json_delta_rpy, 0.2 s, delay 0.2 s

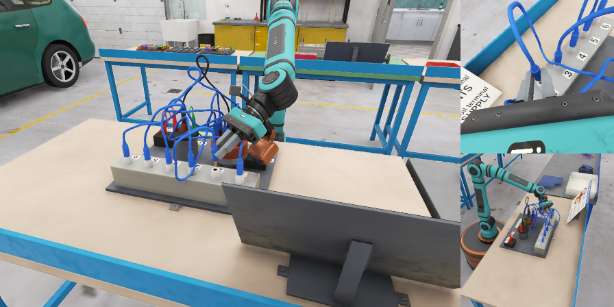R 754 -10 144, 66 -50 -56, -61 -79 0, 15. Base. Camera 1303 219 485, -81 -29 -50, -34 94 0

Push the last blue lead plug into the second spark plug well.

{"arm": {"position": {"x": -0.1, "y": -0.4, "z": -5.5}, "rotation": {"roll": -1.2, "pitch": -3.2, "yaw": -0.5}, "grip": 0.00}}
